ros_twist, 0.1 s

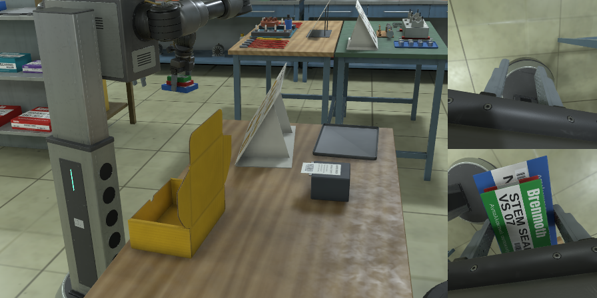R 435 -32 155, 0 17 -98, 100 0 0, 85. L 408 171 151, 21 0 -98, 0 -100 0, 40. Base. Camera -1285 -1319 726, 78 49 -37, 52 -85 -3

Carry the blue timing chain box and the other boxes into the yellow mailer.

right_twist: {linear: {x: 0.000, y: 0.000, z: 0.000}, angular: {x: 0.00, y: 0.00, z: 0.00}}
right_gripper: {position: 0.079}
left_twist: {linear: {x: 0.000, y: 0.000, z: 0.000}, angular: {x: 0.00, y: 0.00, z: 0.00}}
left_gripper: {position: 0.040}
cmd_vel: {linear: {x: -0.317, y: -0.003}, angular: {z: 0.21}}
